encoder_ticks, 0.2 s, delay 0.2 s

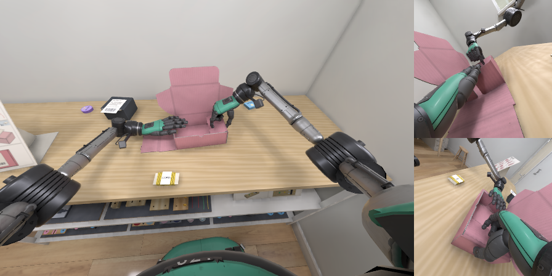R joints 58 30 -41 67 89 -85 -67, 556 -139 70, -1 9 -100, 1 100 9, 30, tips 15 15 124, 15 77 125, 6 43 74, -10 40 66, -21 39 60. L joints 58 21 -53 36 131 -76 -98, 566 79 1, -4 -61 -79, -10 79 -60, 27, tips 49 -106 73, 27 -144 97, 4 -154 102, -18 -145 97, -42 -125 80. Torso joints 284. Base. Head -8 43. Camera 116 -13 488, 66 -11 -74, -14 -99 1
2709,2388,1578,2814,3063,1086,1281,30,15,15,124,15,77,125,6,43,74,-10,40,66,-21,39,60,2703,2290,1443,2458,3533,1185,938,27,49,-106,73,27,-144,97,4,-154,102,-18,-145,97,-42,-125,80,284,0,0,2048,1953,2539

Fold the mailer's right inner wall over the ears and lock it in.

2722,2383,1557,2812,3033,1083,1287,28,15,15,125,15,72,125,7,43,75,-10,40,67,-21,39,60,2708,2276,1440,2425,3528,1179,927,29,49,-105,77,27,-143,97,4,-154,102,-17,-144,98,-40,-122,85,284,0,0,2048,1954,2539
